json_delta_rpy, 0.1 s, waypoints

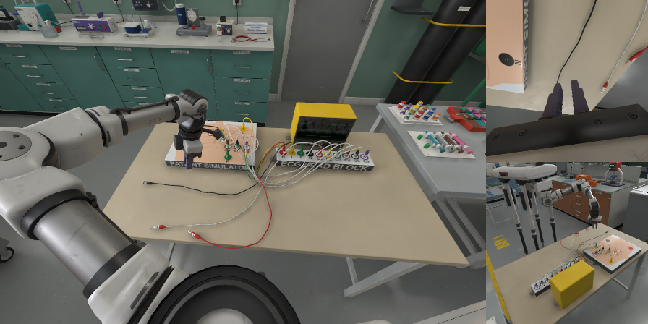R 735 67 958, -4 25 -97, -98 -21 -1, 17. Base. Camera 247 -18 1463, 66 -15 -74, -22 -98 0

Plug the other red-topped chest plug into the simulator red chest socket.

{"arm": {"position": {"x": -64.9, "y": 27.5, "z": -28.4}, "rotation": {"roll": 18.2, "pitch": 3.6, "yaw": -10.7}}}
